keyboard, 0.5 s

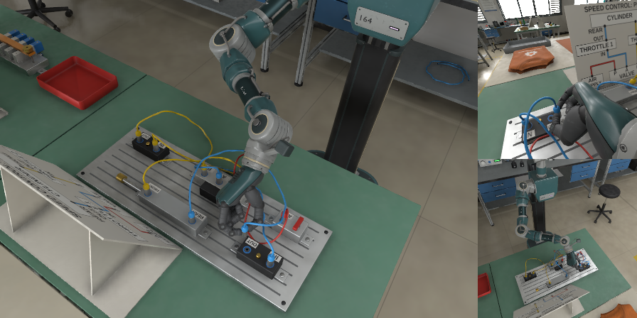R 33 705 414, 22 76 -62, -93 -2 -36, 3, tips 17 34 107, 18 58 108, 6 45 62, -10 43 56, -22 42 50. Base. Camera 782, 2 75 66, 100 -3 0

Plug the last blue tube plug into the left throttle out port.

> d7 f7 s21 k2 x3
